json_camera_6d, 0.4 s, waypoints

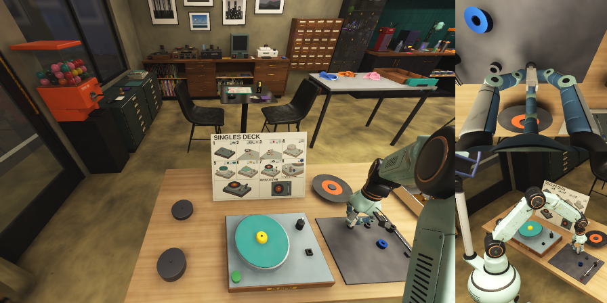R 481 265 700, 0 80 60, -89 -28 37, 11, tips 0 -16 147, 13 10 147, -7 4 144. Base. Camera 681, 0 -79 -61
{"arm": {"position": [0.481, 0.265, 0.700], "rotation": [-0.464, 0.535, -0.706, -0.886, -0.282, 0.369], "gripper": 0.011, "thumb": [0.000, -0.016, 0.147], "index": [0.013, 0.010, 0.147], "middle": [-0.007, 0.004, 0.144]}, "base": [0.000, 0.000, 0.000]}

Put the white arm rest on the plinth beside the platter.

{"arm": {"position": [0.472, 0.244, 0.678], "rotation": [-0.464, 0.535, -0.706, -0.886, -0.282, 0.369], "gripper": 0.000, "thumb": [0.000, -0.011, 0.145], "index": [0.009, 0.004, 0.144], "middle": [-0.006, 0.004, 0.144]}, "base": [0.000, 0.000, 0.000]}
